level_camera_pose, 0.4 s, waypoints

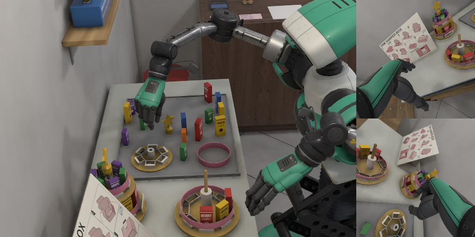R -119 791 1128, -8 100 4, -39 1 -92, 13, tips 15 27 124, 15 66 125, 6 44 74, -10 40 66, -21 39 60. L 178 749 740, 1 100 0, 99 0 14, 96, tips 15 12 123, 21 -106 124, 4 -106 125, -13 -107 122, -28 -104 102. Base. Camera 1009, -3 57 82, 100 6 0
R470698532492600504461501408013t500500500i500500500m500500500r500500500l500500500 L545687435501600500599500514096t500500500i500500500m500500500r500500500l500500500 B500500500

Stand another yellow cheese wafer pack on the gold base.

R455703562497600505421501439013i500499500 L544687435
